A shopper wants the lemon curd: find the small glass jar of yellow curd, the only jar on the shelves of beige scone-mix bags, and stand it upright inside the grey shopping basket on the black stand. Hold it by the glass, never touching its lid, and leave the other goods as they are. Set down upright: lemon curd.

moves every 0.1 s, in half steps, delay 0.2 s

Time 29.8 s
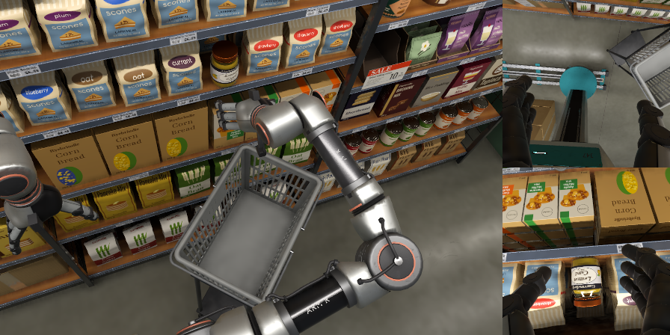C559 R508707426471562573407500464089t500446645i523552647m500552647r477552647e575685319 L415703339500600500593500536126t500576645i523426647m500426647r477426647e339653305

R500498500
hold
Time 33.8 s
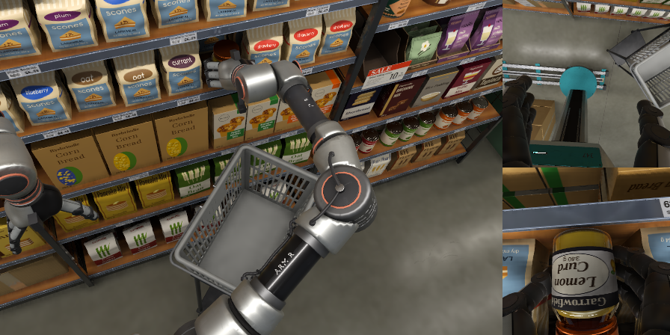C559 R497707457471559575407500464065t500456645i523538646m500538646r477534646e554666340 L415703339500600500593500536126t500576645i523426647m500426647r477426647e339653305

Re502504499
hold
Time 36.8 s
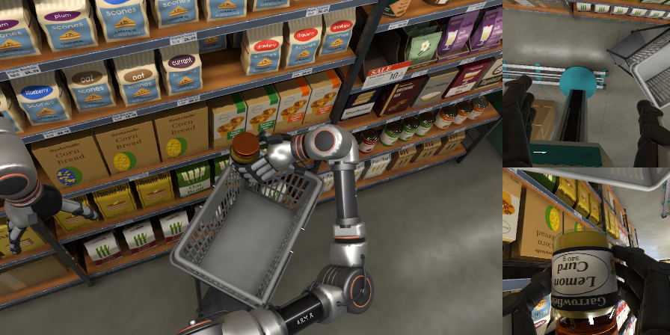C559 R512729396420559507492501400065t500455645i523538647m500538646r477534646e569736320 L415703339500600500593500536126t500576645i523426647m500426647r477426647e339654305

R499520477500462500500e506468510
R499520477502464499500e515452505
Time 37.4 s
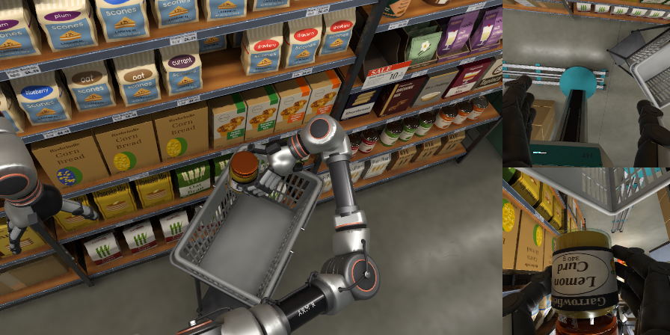C559 R512736388424560475532501405065t500455645i523538647m500538646r477534646e570725324 L415703339500600500593500536126t500576645i523426647m500426647r477426647e339653305

R499522475500464500500e491486521
R500522474499464498500e487494522
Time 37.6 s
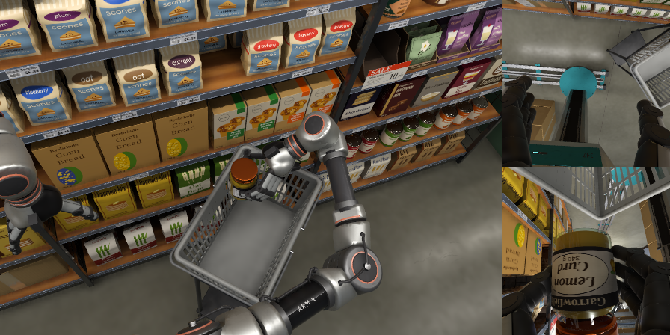C559 R512739384430560462548501413065t500455645i523538647m500538646r477534646e569723327 L415703339500600500593500536126t500576645i523426647m500426647r477426647e339653305

R500522472501462497500e485496523
R498524473502462499500e489486522
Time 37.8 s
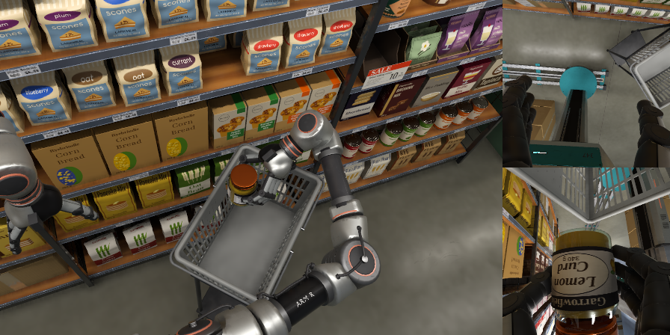C559 R512742381436560452560501420065t500455645i523538647m500538646r477534646e568722329 L415703339500600500593500536126t500576645i523426647m500426647r477426647e339653305

R496524474500462500500e495466519
R497524471499462498500e497456519
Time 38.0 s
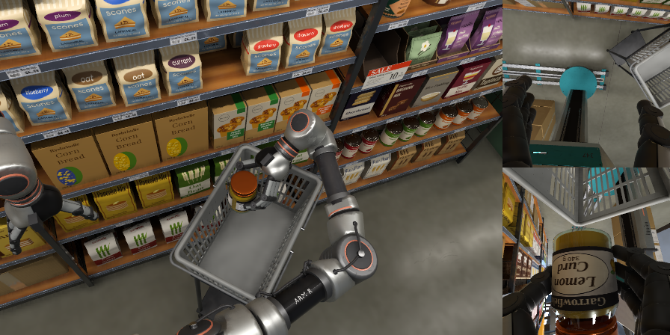C559 R512745378444560444571501430065t500455645i523538647m500538646r477534646e567721331 L415703339500600500593500536126t500576645i523426647m500426647r477426647e339653305

R498524468499462498500e494462517
R500526468500462500500e493464516
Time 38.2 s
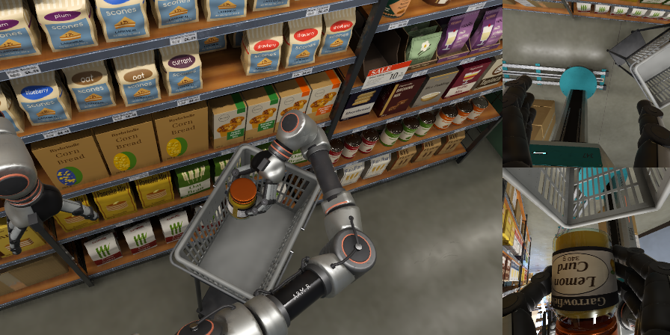C559 R512748375453560436581501441065t500455645i523538647m500538646r477534646e566716333 L415703339500600500593500536126t500576645i523426647m500426647r477426647e339654305

R499532466500464500500e491474516
R499538466501464497500e491486514
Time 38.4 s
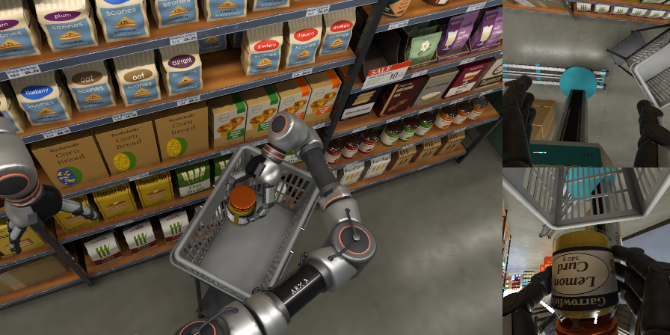C559 R512751371463560429589501454065t500455645i523538647m500538646r477534646e566712335 L415703339500600500593500536126t500576645i523426647m500426647r477426647e339653305

R499558470501468497500e489498515
R498582479500478500500
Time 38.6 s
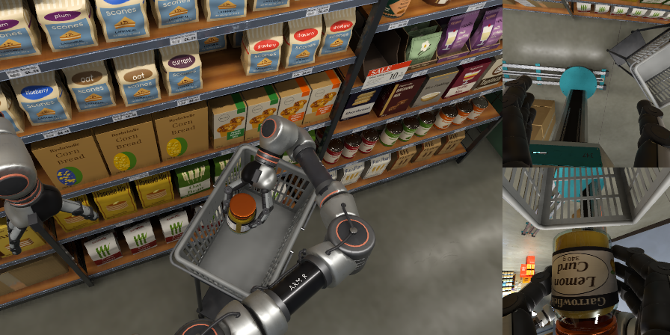C559 R512756367473561425594500466065t500455645i523538647m500538646r477534646e565711337 L415703339500600500593500536126t500576645i523426647m500426647r477426647e339653305

R499594487500488500500
R500596496
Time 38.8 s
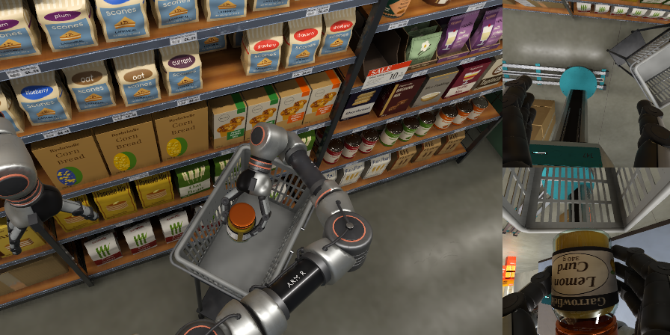C559 R512762365479561423596500474065t500455645i523538647m500538646r477534646e563712338 L415703339500600500593500536126t500576645i523426647m500426647r477426647e339654305

R502596499
R500596500502500499500
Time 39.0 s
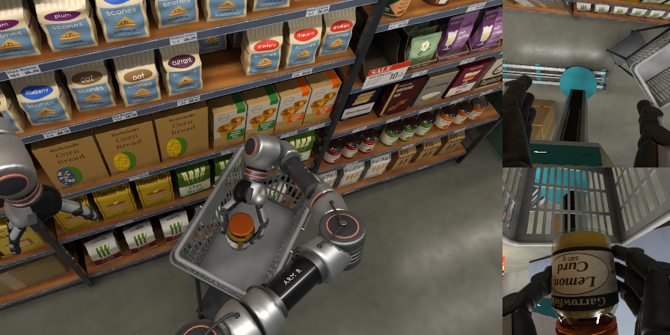C559 R512773364482560422597500477065t500455645i523538647m500538646r477534646e561716340 L415703339500600500593500536126t500576645i523426647m500426647r477426647e339654305

R500596500
R500594500
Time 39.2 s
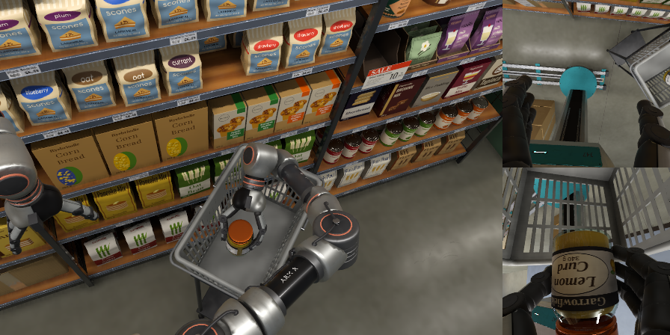C559 R512787364482560422597500477065t500455645i523538647m500538646r477534646e559720341 L415703339500600500593500536126t500576645i523426647m500426647r477426647e339654305

R500594500
R500594500
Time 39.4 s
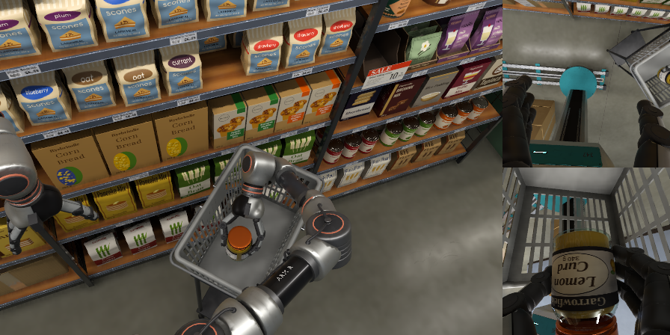C559 R512795364482560422597500477065t500455645i523538647m500538646r477534646e556724343 L415703339500600500593500536126t500576645i523426647m500426647r477426647e339654305

R500594500
R500590500
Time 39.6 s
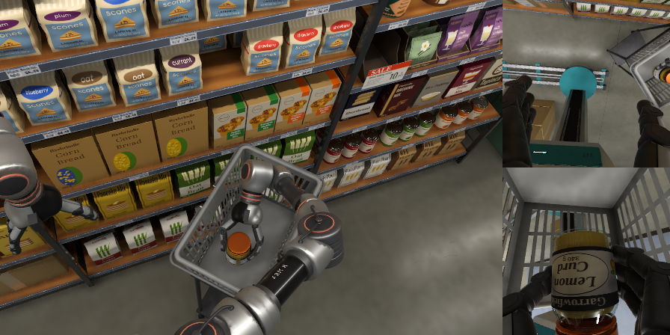C559 R512806364482560422597500477065t500455645i523538647m500538646r477534646e552730345 L415703339500600500593500536126t500576645i523426647m500426647r477426647e339654305

R500574500
R500554500
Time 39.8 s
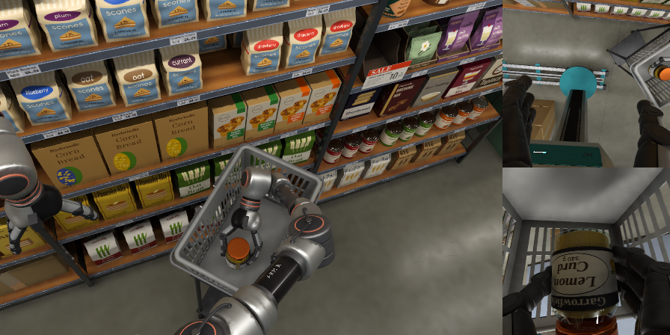C559 R512819364482560422597500477065t500455645i523538647m500538646r477534646e548736346 L415703339500600500593500536126t500576645i523426647m500426647r477426647e339654305

R500530500
hold
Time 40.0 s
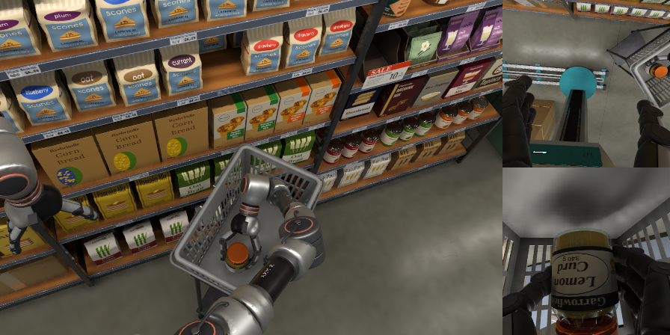C559 R512826364482560422597500477065t500455645i523538647m500538646r477534646e544740346 L415703339500600500593500536126t500576645i523426647m500426647r477426647e339654305

hold
hold
